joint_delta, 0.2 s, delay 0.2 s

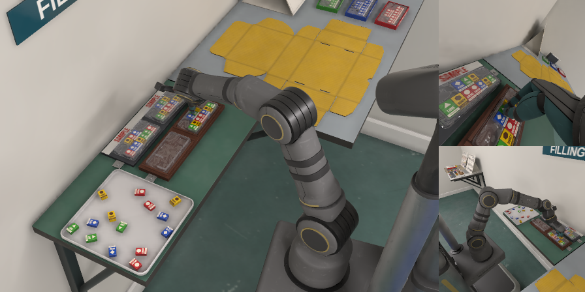R joints 18 21 -11 95 -38 47 97, 464 -306 837, 20 -3 -98, -14 -99 0, 0, tips 12 33 104, 15 42 105, 5 37 59. Torso joints 374. Base. Camera 72 717 1829, 21 -66 -72, -95 -31 1

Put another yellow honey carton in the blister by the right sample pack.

R518489497489515505463508t500488500i499516502m500500503 B500500500
